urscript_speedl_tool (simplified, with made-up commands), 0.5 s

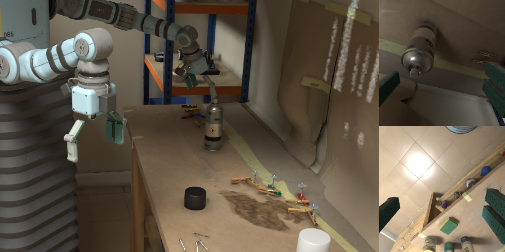R -180 460 1052, 0 100 0, 54 0 84, 120. L 80 572 1902, 31 93 22, -58 0 81, 120. Camera 785, 2 35 94, 100 -5 0

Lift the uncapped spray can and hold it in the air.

right: speedl(in_tool([0.000, 0.000, 0.000, 0.00, 0.00, 0.00]), a=5)
right: rq_move(0)
left: speedl(in_tool([0.012, -0.096, -0.005, -0.01, 0.00, -0.02]), a=5)
left: rq_move(0)
